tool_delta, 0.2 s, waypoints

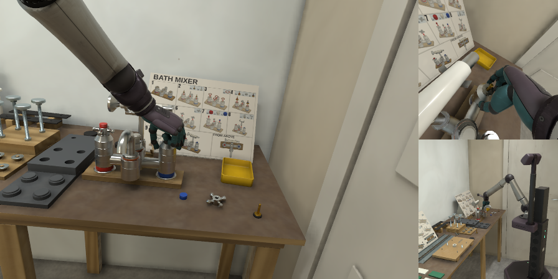R -81 290 660, 2 97 26, 99 -4 10, 31, tips 15 14 124, 15 76 126, 6 43 74, -10 40 66, -21 39 60. Base. Camera 407, 4 36 93, 99 -12 0

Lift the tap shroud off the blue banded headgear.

R500500500500500500483t501513498i501488498m500500497r500500497l500500497
